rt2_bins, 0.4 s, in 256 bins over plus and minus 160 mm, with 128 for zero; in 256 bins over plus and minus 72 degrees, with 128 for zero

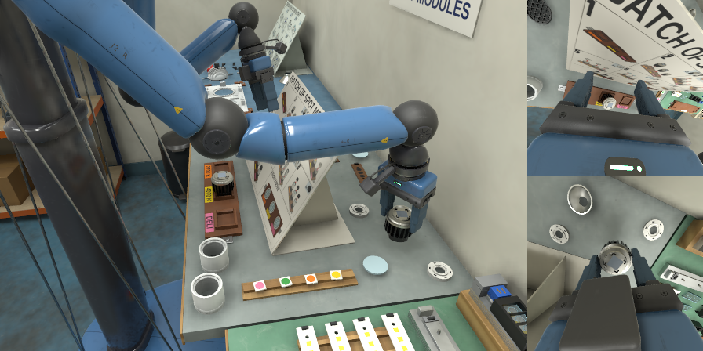R 638 -85 103, 9 12 -99, 71 -70 -2, 57. L 335 230 204, 26 -24 -94, 46 -82 34, 74. Base. Camera 445 -697 605, -11 82 -56, 99 11 -4

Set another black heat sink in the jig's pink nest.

0 70 86 146 129 132 134 119 158 180 172 117 109 148 54 128 128 128
